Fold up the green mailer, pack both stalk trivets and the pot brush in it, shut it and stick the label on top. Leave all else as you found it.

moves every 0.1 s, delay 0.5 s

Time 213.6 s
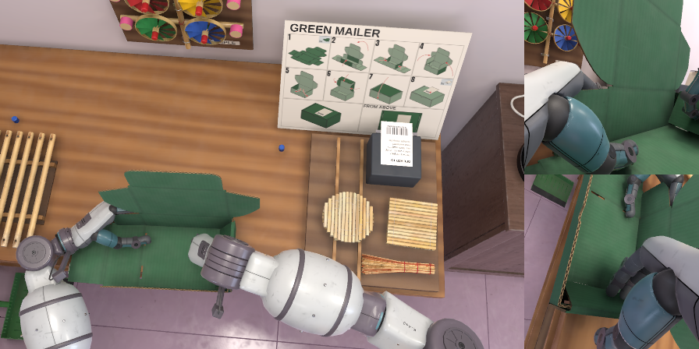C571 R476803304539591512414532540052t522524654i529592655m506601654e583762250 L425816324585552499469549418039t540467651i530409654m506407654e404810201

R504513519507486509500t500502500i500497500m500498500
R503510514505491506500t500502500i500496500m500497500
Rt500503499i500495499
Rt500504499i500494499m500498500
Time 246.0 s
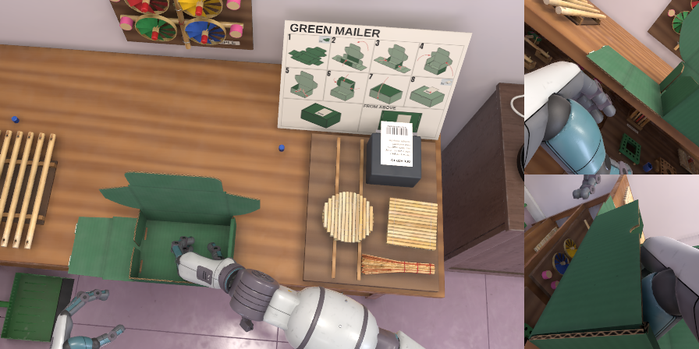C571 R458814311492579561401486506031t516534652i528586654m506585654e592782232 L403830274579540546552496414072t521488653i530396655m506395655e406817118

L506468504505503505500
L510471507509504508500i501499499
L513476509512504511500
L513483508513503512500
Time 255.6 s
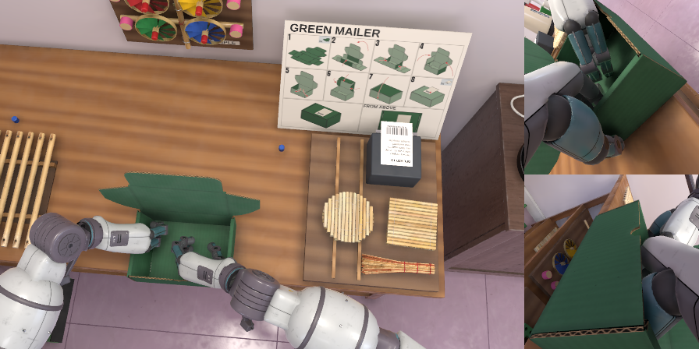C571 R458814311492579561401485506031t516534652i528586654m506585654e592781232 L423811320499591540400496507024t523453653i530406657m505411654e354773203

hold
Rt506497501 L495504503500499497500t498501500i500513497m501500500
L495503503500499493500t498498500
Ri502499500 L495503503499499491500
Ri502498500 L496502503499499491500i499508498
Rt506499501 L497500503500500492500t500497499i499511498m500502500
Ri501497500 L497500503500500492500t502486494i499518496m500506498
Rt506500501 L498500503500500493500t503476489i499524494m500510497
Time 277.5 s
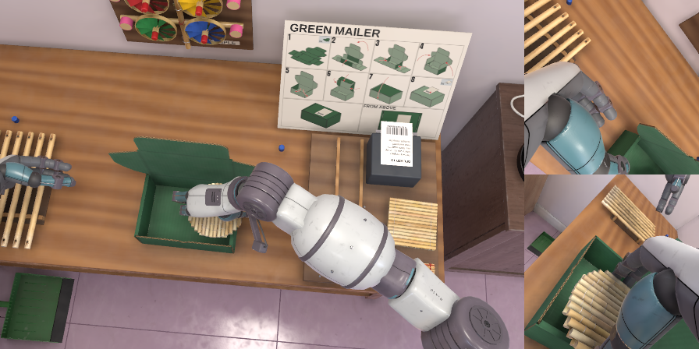C571 R466782327502599517400501509119t521486652i530626654m505625655e587748259 L392762339588547508544428445055t521480653i530404655m506404654e335725205

R501539501
R502534501
R501527500
R501519500
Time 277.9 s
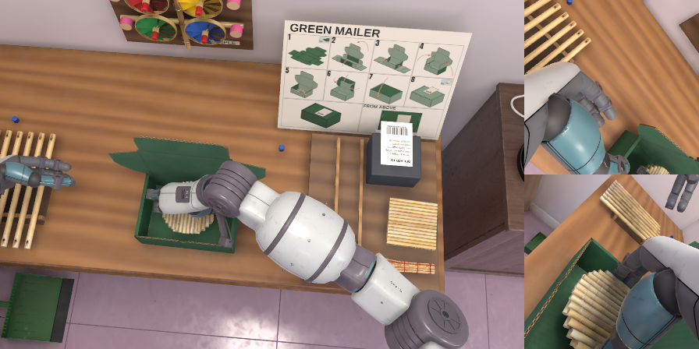C571 R451794331502599517400501509119t521486652i530626654m505625655e572752262 L392762339588547508543428445055t521480653i530404655m506404654e335725205

R500510500
hold
hold
hold
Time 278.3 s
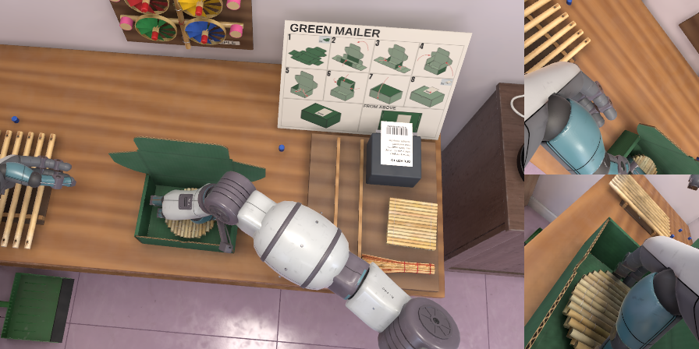C571 R451809332502598518400500510119t521486652i530626654m505625655e569757259 L392762339588547508544428445055t521480653i530404655m506404654e335725205

Rt500518504i500488502m501494500
R500499500t500506502i500496501m500498500
R500498500t500499500i500501500m500501500
R500497500
R500491500i500501500m500501500
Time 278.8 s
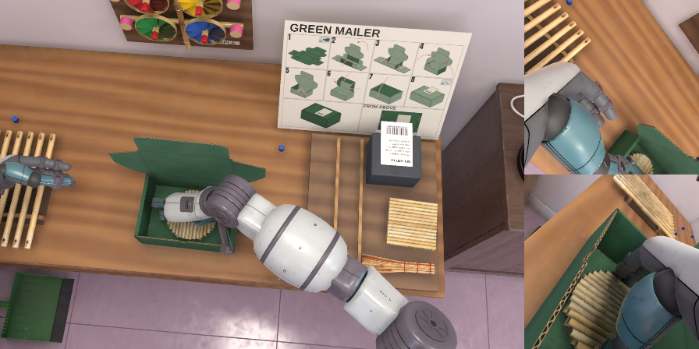C571 R451812332501598518400500510119t521486652i530626654m505625655e568759257 L392762339588547508543428445055t521480653i530404655m506404654e335725205

R500482500t500499499m500501500
R500472500t500497498i500503499m500504500
R500465498t500492496i500508496m500509497
R502458496t500493496i500509496m500510496
R506454494t500496498
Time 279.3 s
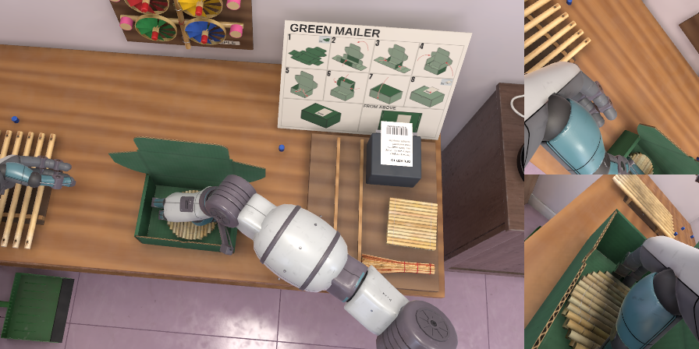C571 R451812332501598518400500510119t521484651i530627654m506626654e569759257 L392762339588547508543428445055t521480653i530404655m506404654e335725205

R518459490t500500499e522484505
R531467487t500502501
R541475485
R546480484
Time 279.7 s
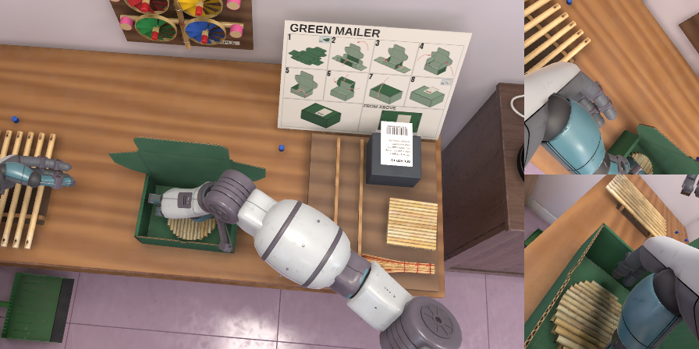C571 R451802332501598518400500510119t521481649i530631653m506630654e570756259 L392762339588547508543428445055t521480653i530404655m506404654e335725205

R550486486
R552491489
R553495491
R553496491499501499500
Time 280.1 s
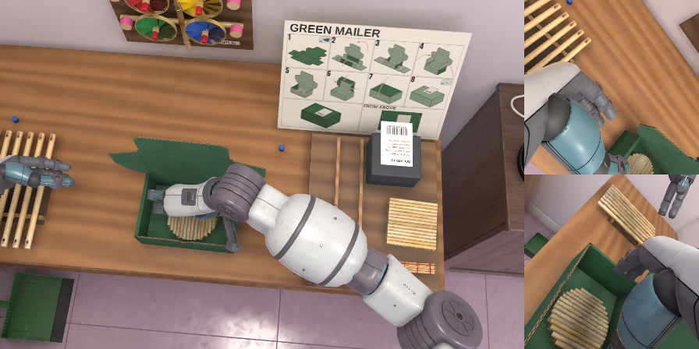C571 R458785328502598519400500510119t521479647i530637650m506637651e579750261 L391763339588547508543428445055t521480653i530404655m506404654e335725205

R554497491
R554497492e542489475
R554497494499500500500e540487475
R553498497
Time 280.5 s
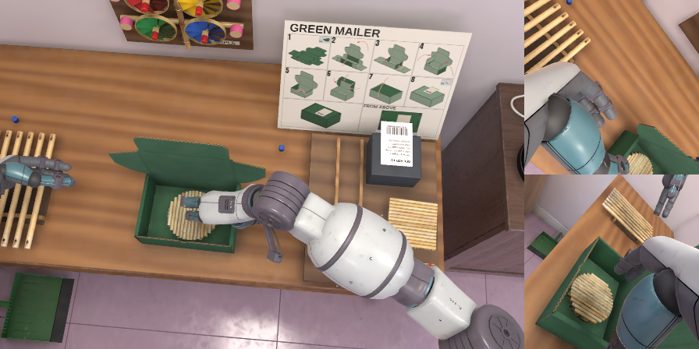C571 R478778322501598519400499510119t521479648i530637650m506637651e597748254 L392762339588547509543428445055t521480653i530404655m506404654e335725205

R553501501
R553503504
R554503506
R554503505
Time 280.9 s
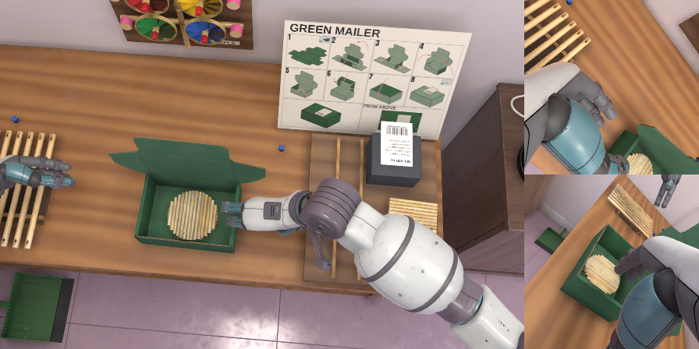C571 R500776319502598518401500511119t521479648i530637650m506637651e615745244 L392762339588547509543428445055t521480653i530404655m506404654e335725205

R554502505
R553502505
R554502505e520486480
R553504504e519486480
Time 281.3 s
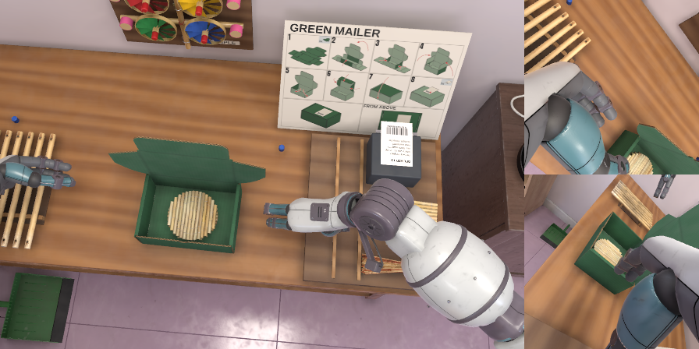C571 R523776319501598518401499511119t521479648i530637650m506637651e629740234 L392762339588547509543428445055t521480653i530404655m506404654e335725205

R554502505
R554503505
R554502505
R553503505
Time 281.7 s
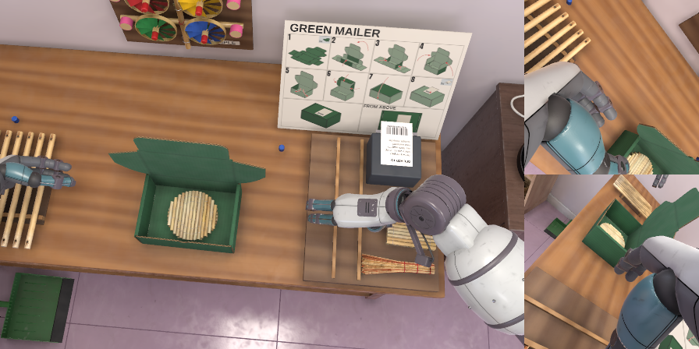C571 R545777322501598518401499511119t521479648i530637650m506637651e639736224 L392762339588547509543428445055t521480653i530404655m506404654e335725205

R553503505
R549502505e508490491
R532501503
R512500501500501499500
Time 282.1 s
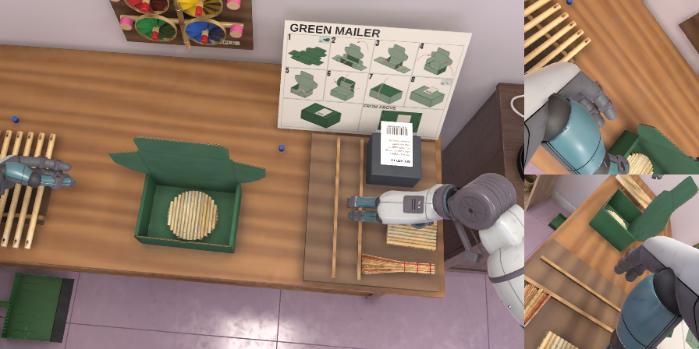C571 R568778324501598518401499511119t521479648i530637650m506637651e646731217 L392762339588547509543428445055t521480653i530404655m506404654e335725205

hold
hold
hold
hold
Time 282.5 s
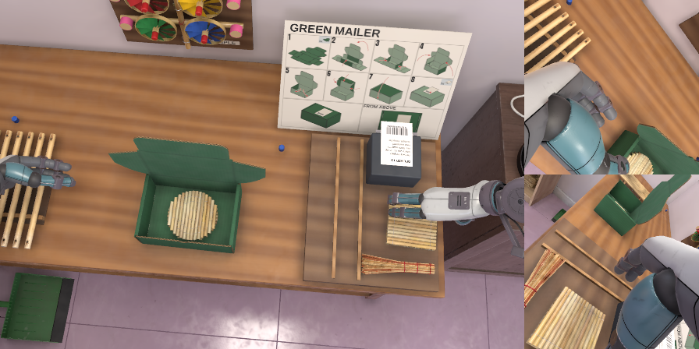C571 R589779326501598518401499511119t521479648i530637650m506637651e650728212 L392762339588547509543428445055t521480653i530404655m506404654e335725205

R494519500i500499500m500499500
R487538501
R484549501
R487543502t500501500
